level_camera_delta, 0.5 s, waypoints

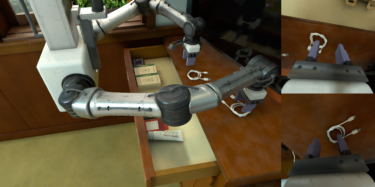R 389 596 508, 0 100 0, -13 0 99, 48. L 223 596 806, 0 100 0, -13 0 99, 48. Base. Camera 802, -2 72 69, 100 3 0

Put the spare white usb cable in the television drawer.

R530545503 L526546499 B500500500
